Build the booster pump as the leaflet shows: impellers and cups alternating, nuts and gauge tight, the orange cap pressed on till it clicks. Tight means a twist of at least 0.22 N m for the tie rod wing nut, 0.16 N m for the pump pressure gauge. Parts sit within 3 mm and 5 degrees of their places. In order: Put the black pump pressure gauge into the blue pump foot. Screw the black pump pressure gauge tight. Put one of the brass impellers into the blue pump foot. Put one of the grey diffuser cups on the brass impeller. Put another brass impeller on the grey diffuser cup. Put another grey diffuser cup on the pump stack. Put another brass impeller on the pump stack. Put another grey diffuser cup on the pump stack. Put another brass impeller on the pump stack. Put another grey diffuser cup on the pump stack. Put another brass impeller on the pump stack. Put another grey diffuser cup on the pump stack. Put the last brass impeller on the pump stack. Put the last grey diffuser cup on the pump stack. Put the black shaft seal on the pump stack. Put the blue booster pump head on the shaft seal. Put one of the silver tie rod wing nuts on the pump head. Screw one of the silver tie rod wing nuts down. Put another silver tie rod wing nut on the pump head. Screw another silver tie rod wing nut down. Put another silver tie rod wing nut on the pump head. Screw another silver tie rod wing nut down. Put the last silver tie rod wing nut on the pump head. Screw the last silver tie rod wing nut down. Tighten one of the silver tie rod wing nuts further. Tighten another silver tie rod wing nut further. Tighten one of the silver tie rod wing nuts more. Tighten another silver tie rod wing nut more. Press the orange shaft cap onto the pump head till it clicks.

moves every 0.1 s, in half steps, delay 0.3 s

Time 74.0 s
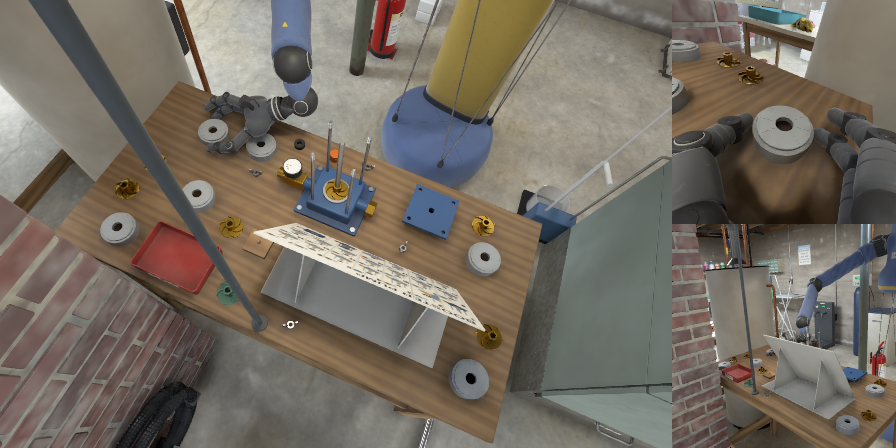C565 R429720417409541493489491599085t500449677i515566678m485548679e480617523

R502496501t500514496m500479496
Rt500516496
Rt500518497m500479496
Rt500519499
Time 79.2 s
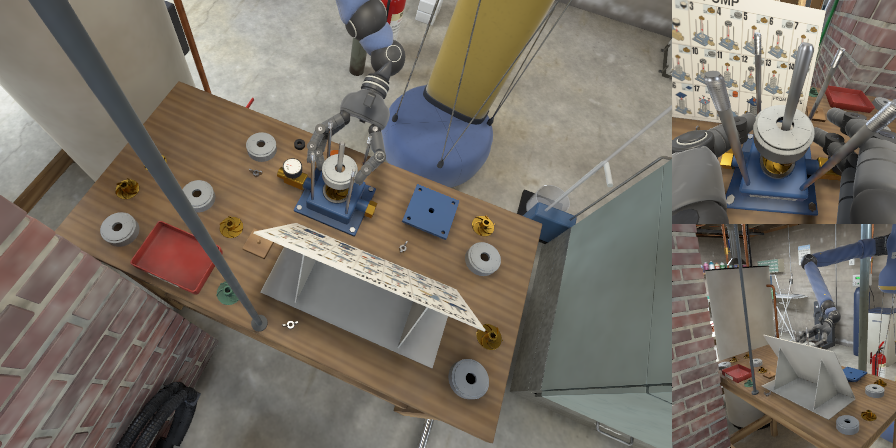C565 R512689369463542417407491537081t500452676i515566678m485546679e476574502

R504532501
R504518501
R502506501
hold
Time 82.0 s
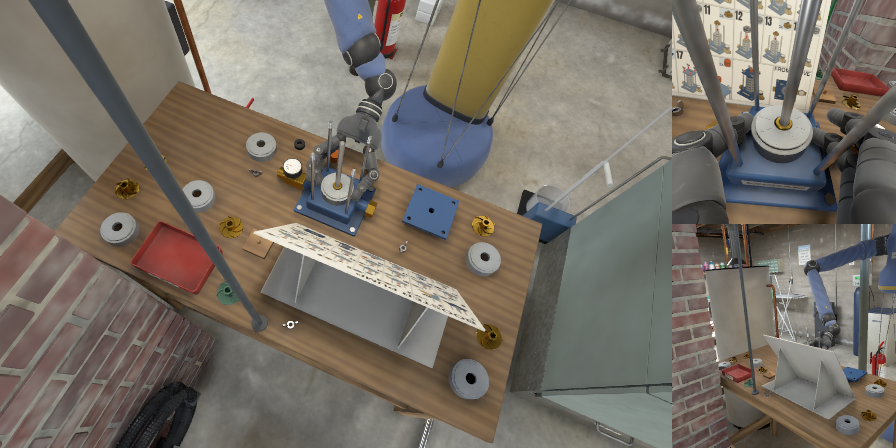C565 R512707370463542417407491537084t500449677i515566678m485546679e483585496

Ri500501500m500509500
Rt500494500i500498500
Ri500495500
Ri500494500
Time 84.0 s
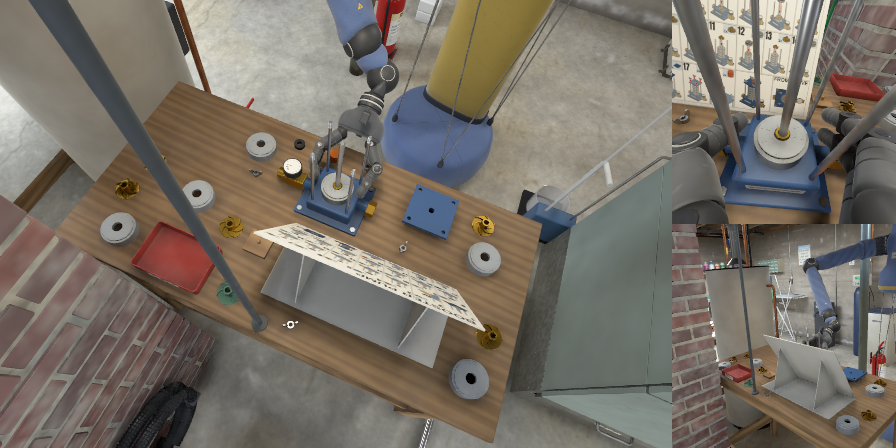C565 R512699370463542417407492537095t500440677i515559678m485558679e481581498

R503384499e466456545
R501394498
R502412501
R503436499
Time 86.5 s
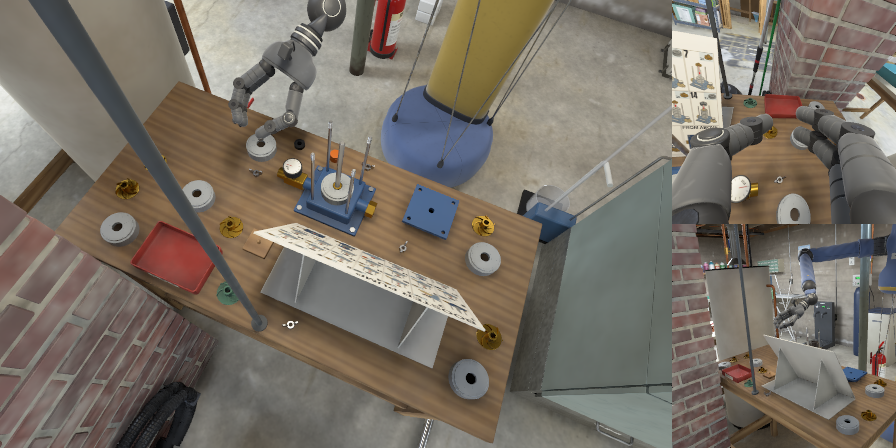C565 R463665379444547432418483555027t500474677i515524678m485524679e462563527

R398558521504516506500m500500499
R398556521502516507500
R400558522502516507500
R398558521503516508500
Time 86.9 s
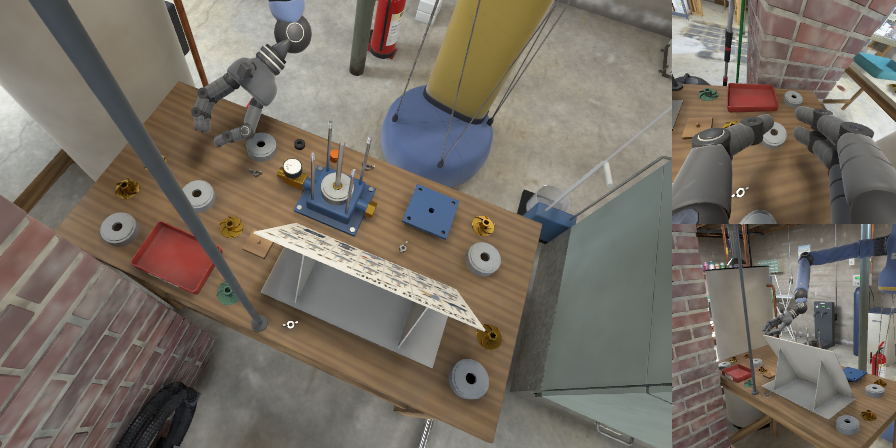C565 R439678384435547441426478564026t500475677i515524678m485524679e463569526

R402556521503514508500
R407552520502514507500
R421544517500512506500
R439534513500510506500
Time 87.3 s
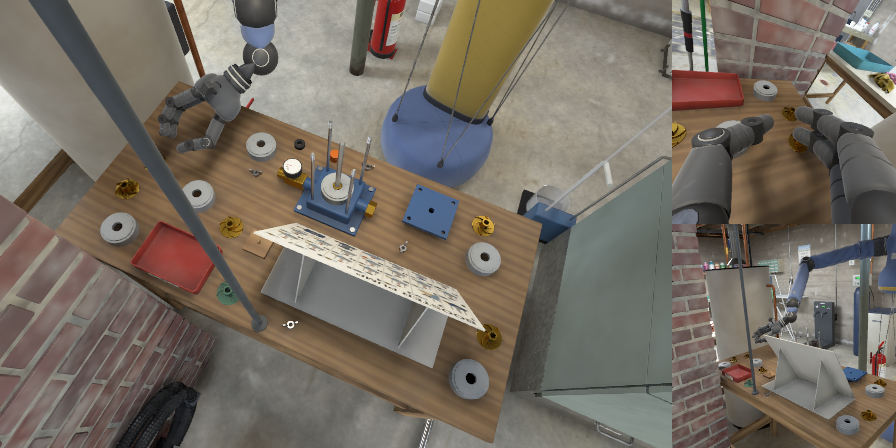C565 R416692388426545450436473572026t500475677i515524678m485524678e466578522

R460520509500508504500
R479510505
R493500502499502502500
hold
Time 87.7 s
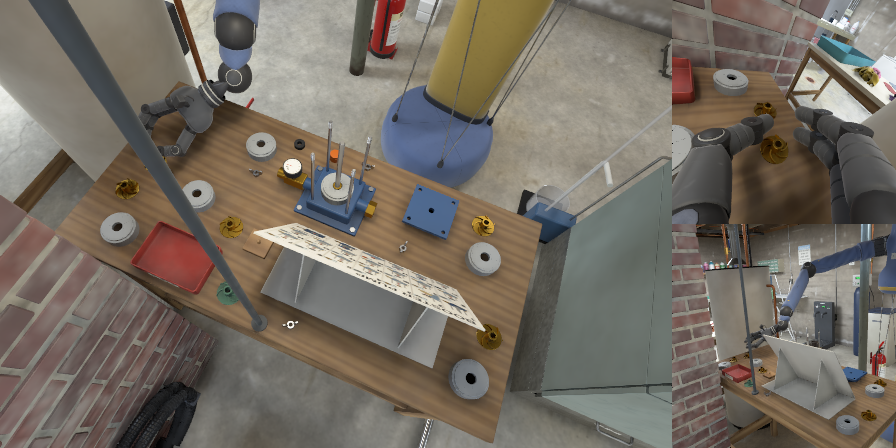C565 R397702392420542457443470577026t500475677i515524678m485524678e470588517

hold
hold
hold
hold
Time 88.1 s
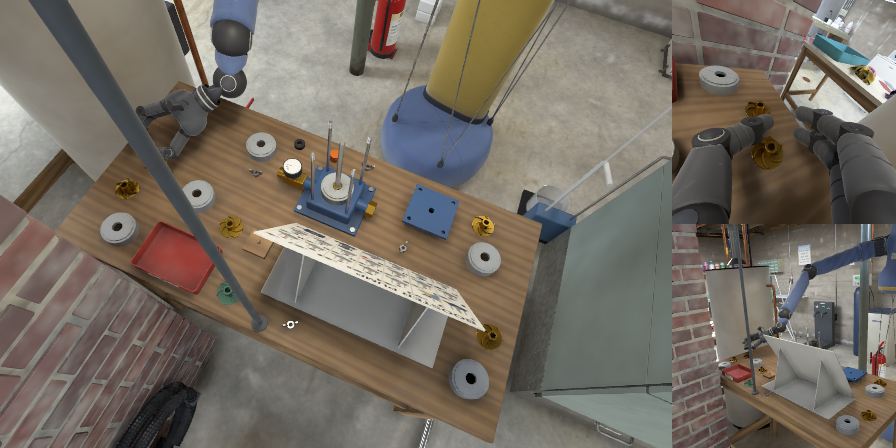C565 R393704393418541459445470578026t500475677i515524678m485524678e472590516

R504504501
R504512501
R504524501e521538489
R502534501
R503542503
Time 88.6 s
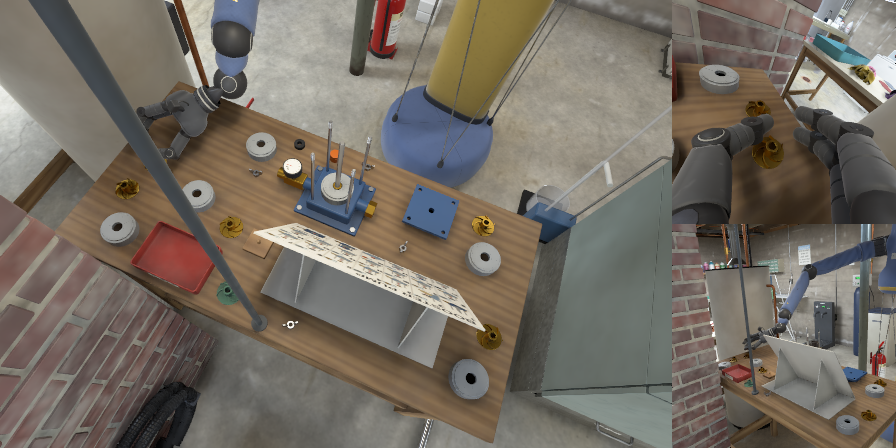C565 R394706393418541459446469578026t500475677i515524678m485524678e472591516

R504542501
R504528501
R504514501
hold
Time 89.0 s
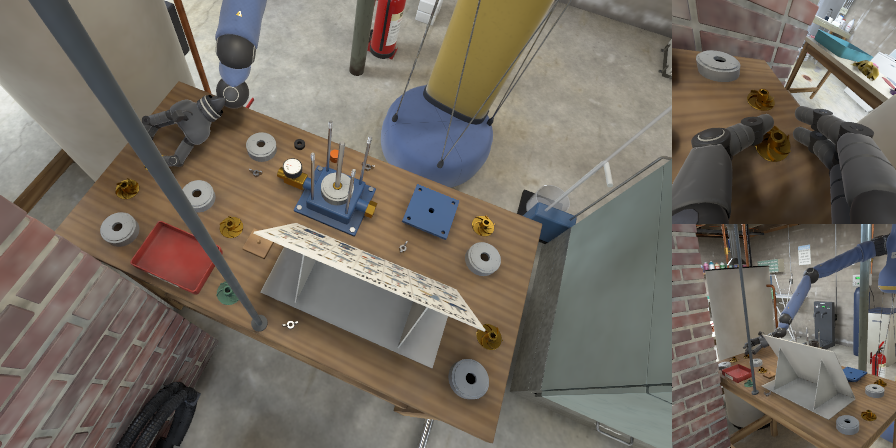C565 R394714393418541459445469578026t500475677i515524678m485524678e476598513

hold
hold
hold
hold
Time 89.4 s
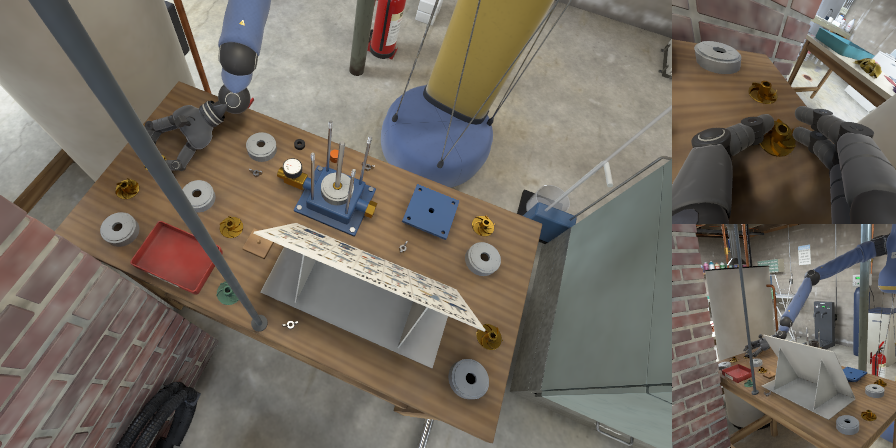C565 R394718393418541459446470578026t500475677i515524678m485524678e478601512

hold
R504496501500498500500
R504494501
hold
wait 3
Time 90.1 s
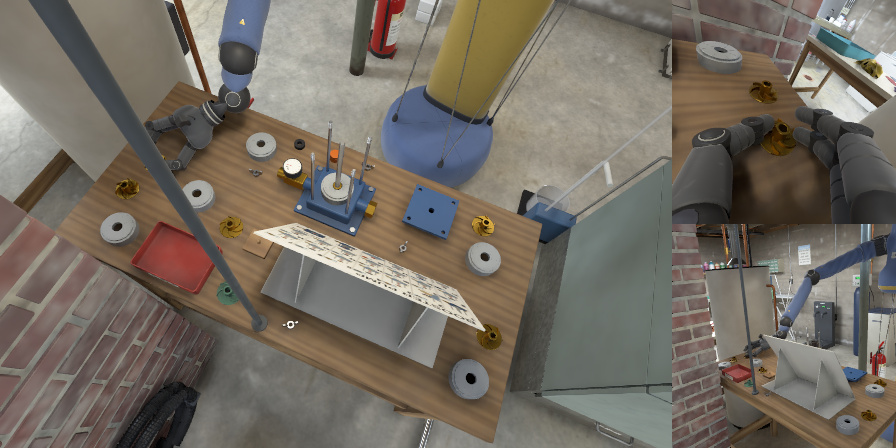C565 R394718393419541458445470578025t500475677i515524678m485524678e478601512

hold
R502494501
R502492501
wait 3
Rt500507500m500491500
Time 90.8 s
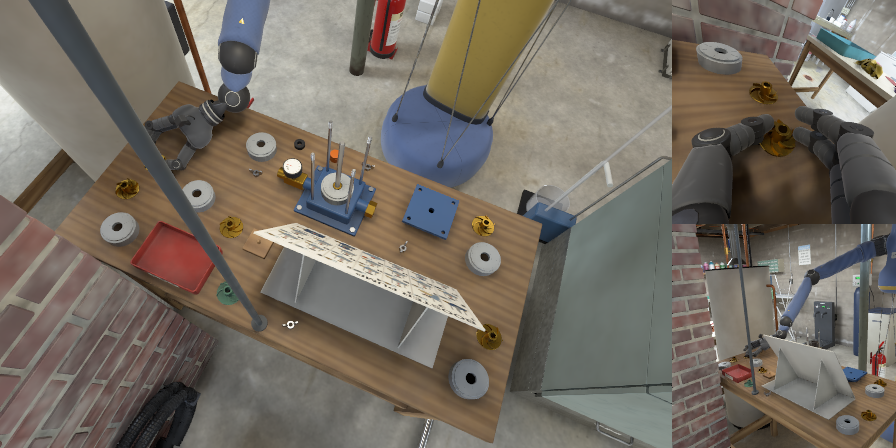C565 R394717393419541458445470578026t500475677i515524678m485524678e478601512

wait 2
Rt500503500m500496500
Rt500505499m500493500
Rt500506499m500491499
Rt500507498m500488498
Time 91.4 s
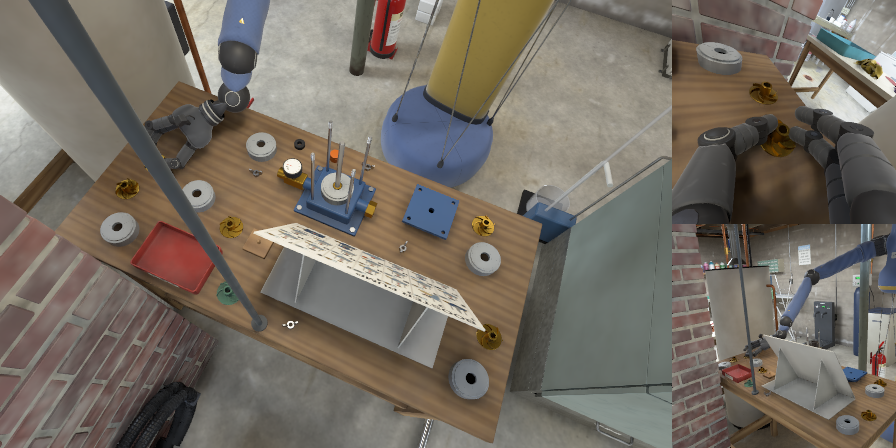C565 R394717393419541458445470578017t500480677i515524678m485518678e478601512

Rt500507497m500487495
Rt500507496m500486494
Rt500508495m500488494
hold
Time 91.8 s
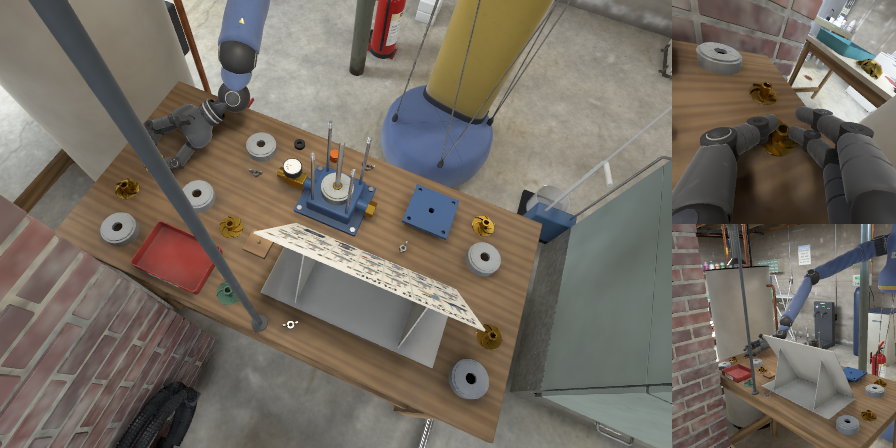C565 R394717393419541458445470578016t500481677i515524678m485517680e478601512

hold
R504488501
R506478502
R513464499
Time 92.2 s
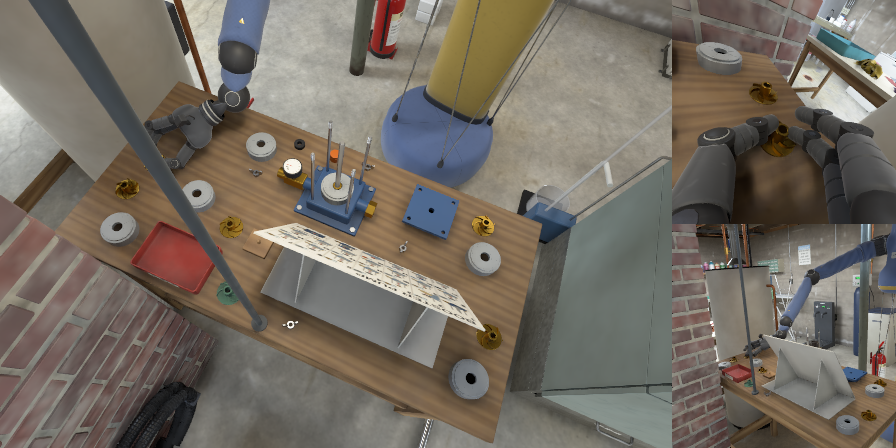C565 R394717393419541458445469578015t500482676i515524678m485516679e478601512

R526452495
R544438491502502501500
R561432487
R577428482
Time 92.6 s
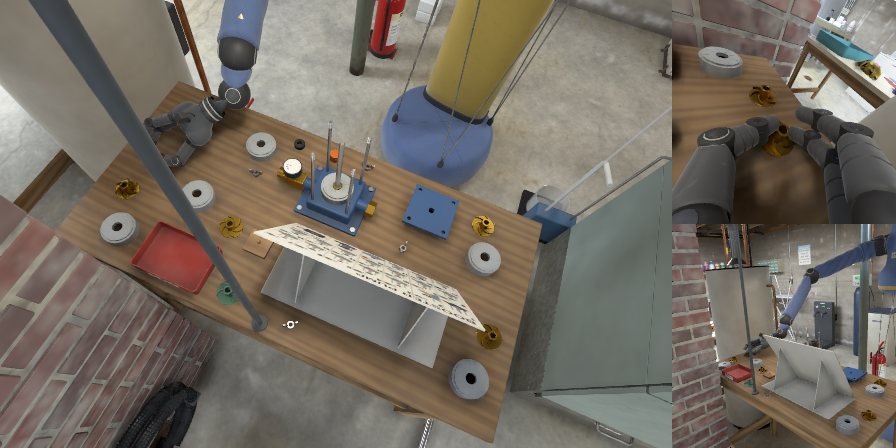C565 R395714393419541458445470578015t500482675i515524678m485516679e476597514

R591430479
R600432478502502501500e497494501
R600432478501504503500
R602434479
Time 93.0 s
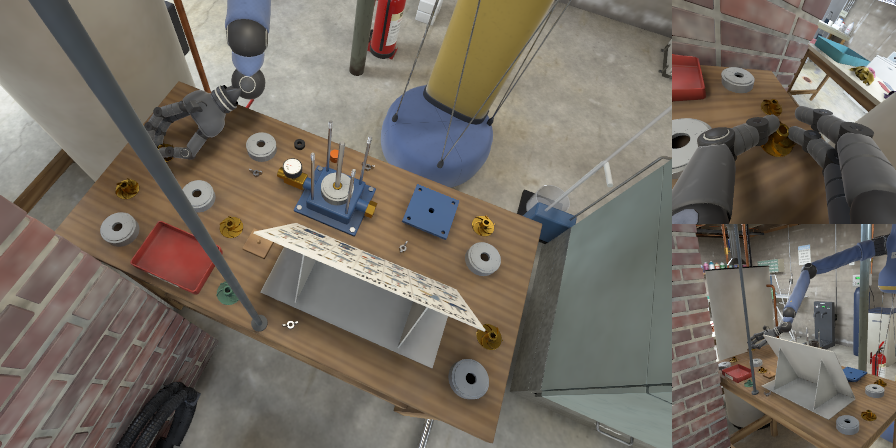C565 R407700390418541459445469578015t500482675i515524678m485516679e471588516

R603432477502504501500
R603434477502504501500
R605434478
R604436479501504503500e520552486
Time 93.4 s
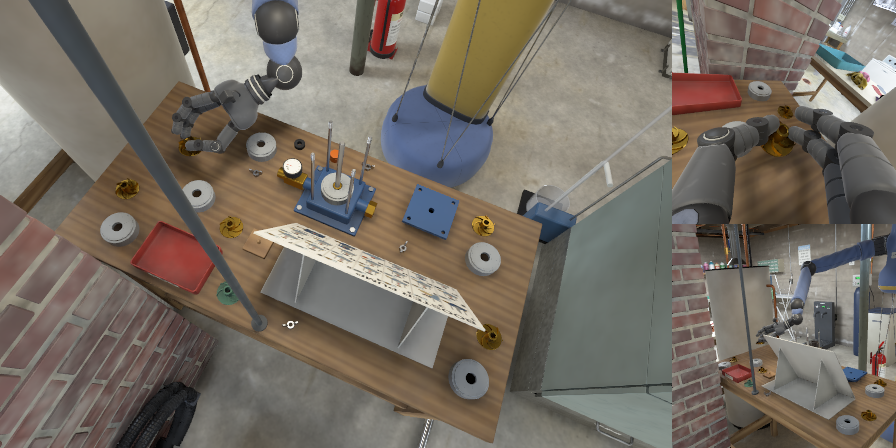C565 R429686386418541460447468578015t500482675i515523678m485516679e470585518

R602434479e530566483
R602436479e537576482
R605434478501504503500e548584475
R607438478
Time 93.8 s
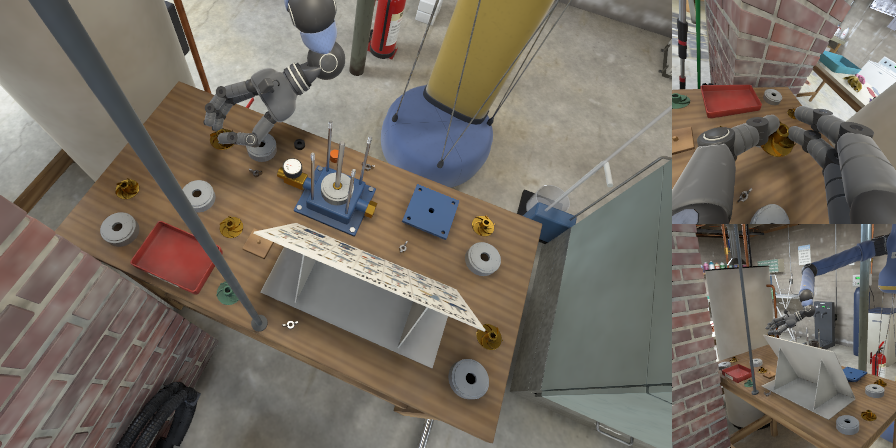C565 R451672381417541462448467579015t500482675i515523678m485516679e472592517

R607442478501504503500
R608452479
R611464478500504504500
R609478477
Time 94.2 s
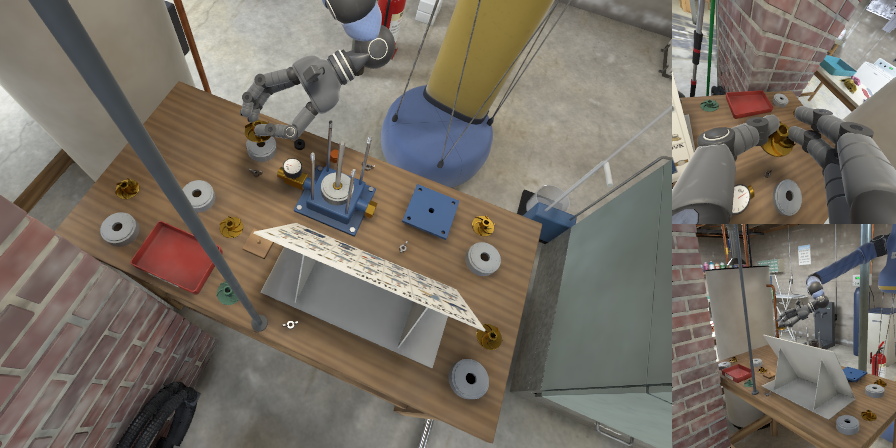C565 R472658377417541464449467579015t500482675i515523678m485516679e482611513

R607492478
R593502481499502502500
R574506485499504502500
R550506491e526504478
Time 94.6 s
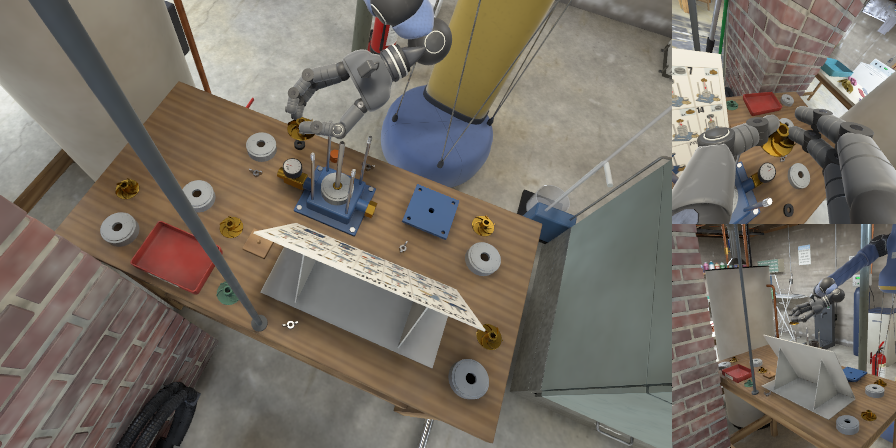C565 R498650371415541466451466580015t500482675i515523678m485516679e502629502

R534504496
hold
hold
R504496501
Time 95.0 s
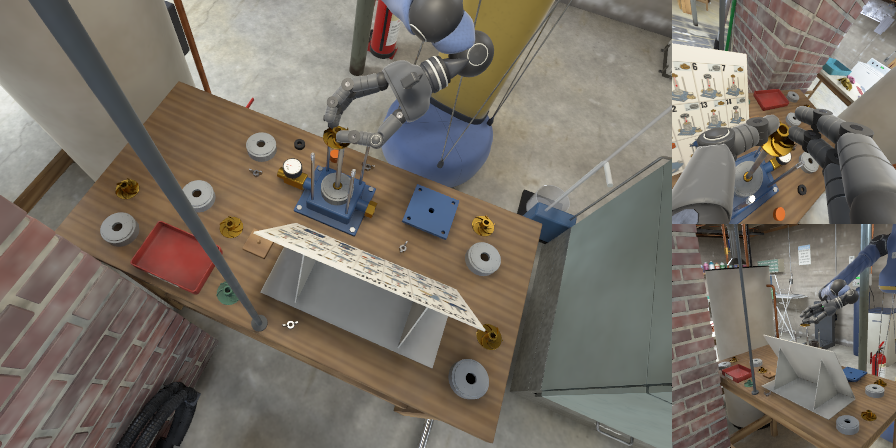C565 R511651369415540467453466581015t500482675i515523678m485516679e508632498

hold
hold
hold
R504498500
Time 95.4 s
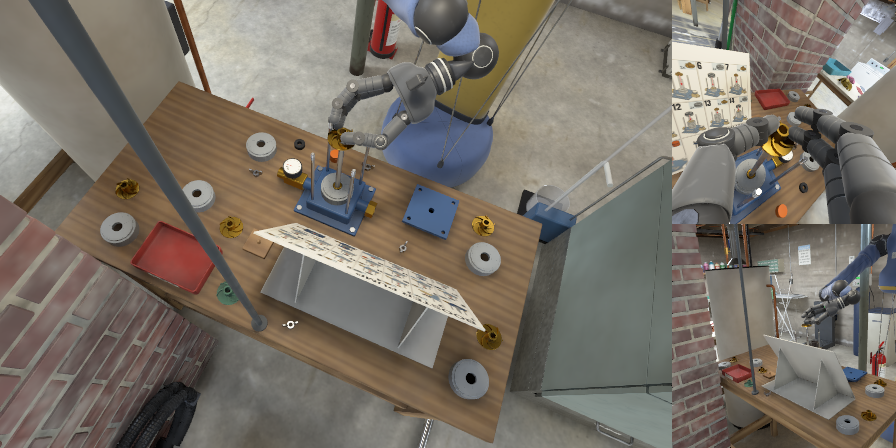C565 R513652368415540467453466581015t500482675i515523678m485516679e509632497

hold
hold
R502498501
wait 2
R504498501502500501500
R504502501504500500500
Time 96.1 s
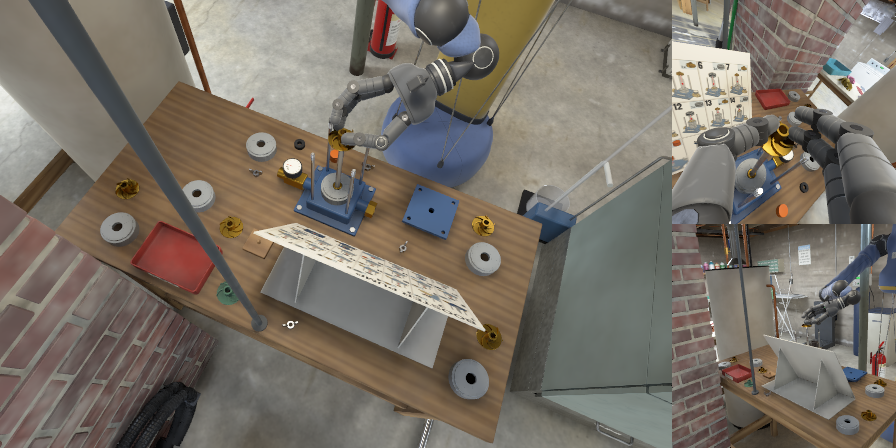C565 R513652368415540467453466581015t500482675i515523678m485516679e509632497

R502506501507500498500
R502506501507500498500
R504506501
R504506501
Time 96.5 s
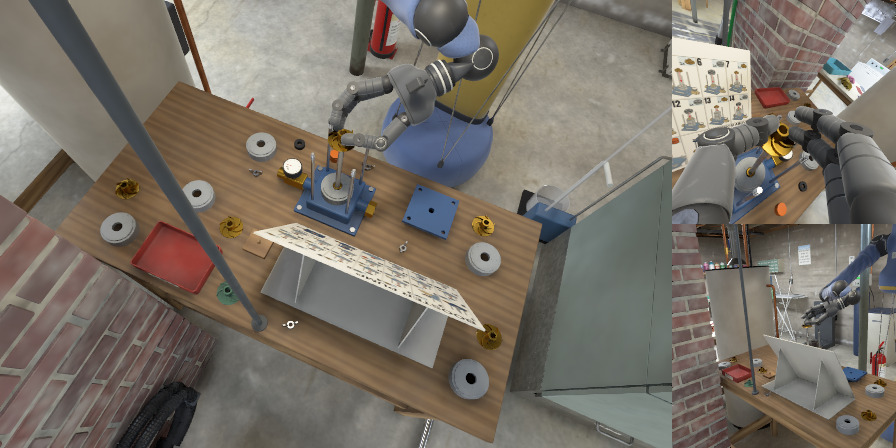C565 R513653368415541468453464580015t500482675i515523678m485516679e510632497

R502506501
R502506501
R504508501
R504508500
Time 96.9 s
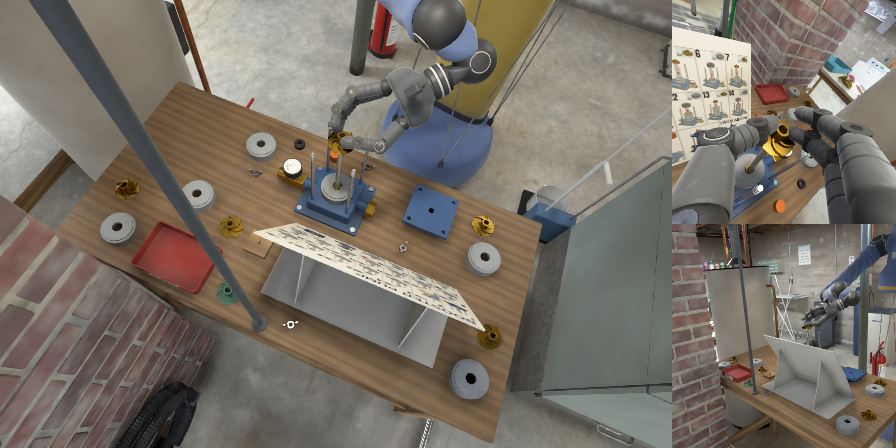C565 R513655368415543469452462579015t500482675i515523678m485516679e511634497

R503506499
R502506501
R504504501
R504500501
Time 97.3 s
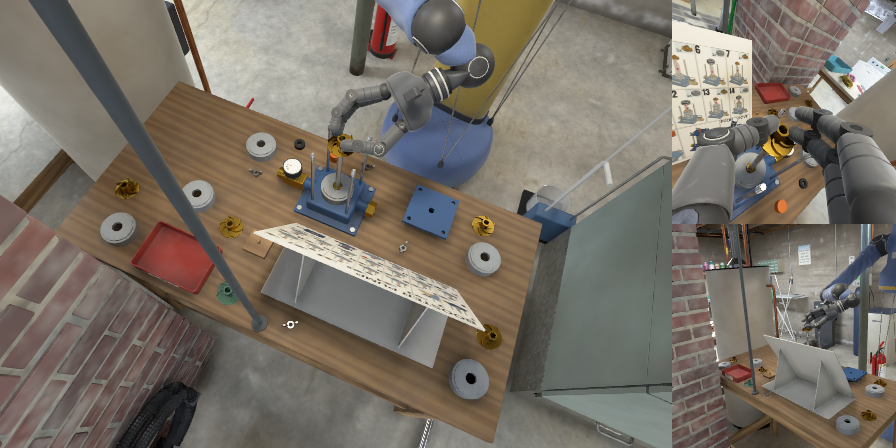C565 R513658368415543469452462579014t500483675i515523678m485516679e511634497

hold
hold
R504504501
R504514501
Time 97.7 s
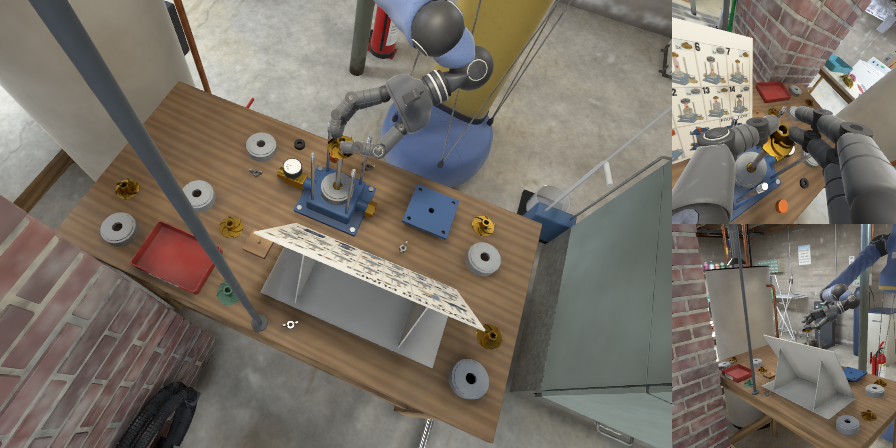C565 R513659368415543469452462579015t500483675i515523678m485516679e511633497

R502534501
R502552501
R502570501
R502580501
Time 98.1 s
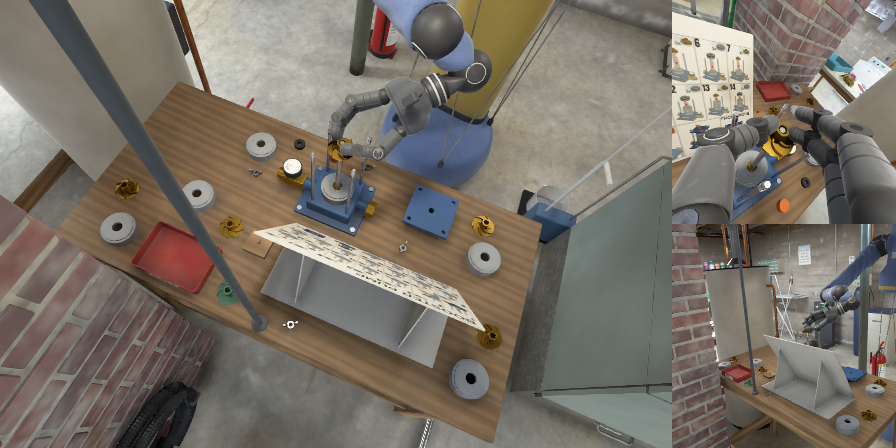C565 R513662368415543469452462579015t500483675i515523678m485516679e510633497

R504586501
R504586501
R502578501
R502566501
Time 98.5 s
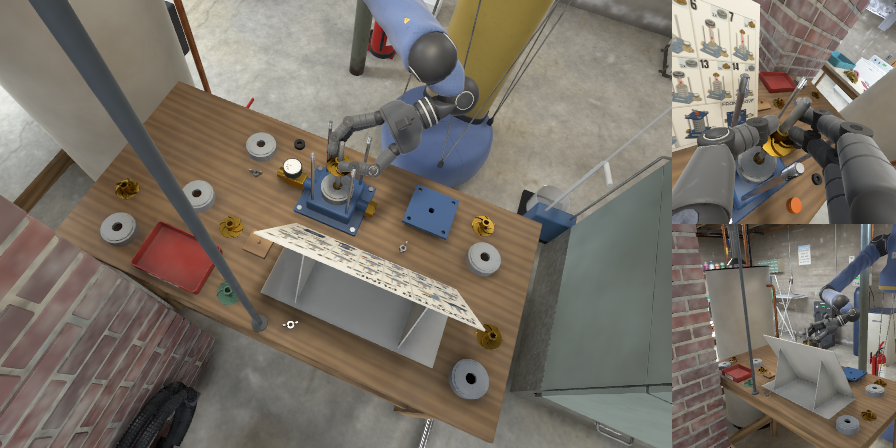C565 R513681368415542469453462580015t500482675i515523678m485516679e510630494

R502544501
R504524501
R502508501
hold
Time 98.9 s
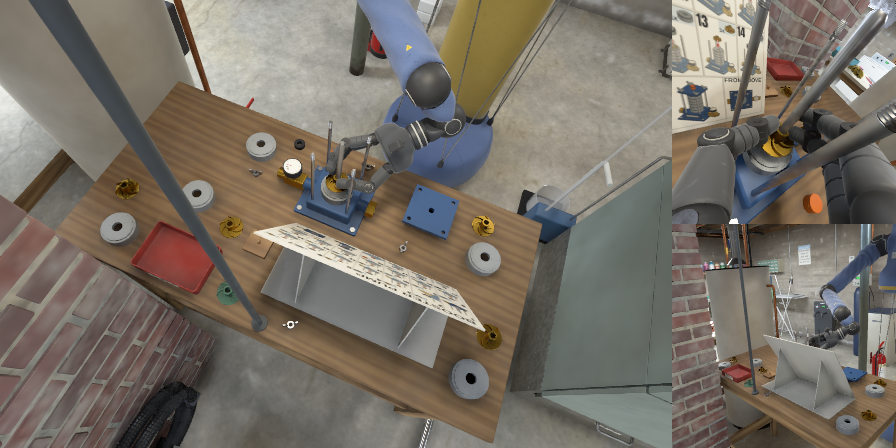C565 R513695368414542469453462580014t500483675i515523678m485516679e511629492

hold
hold
Rt500500501m500499500
R504496501t500499500m500499500
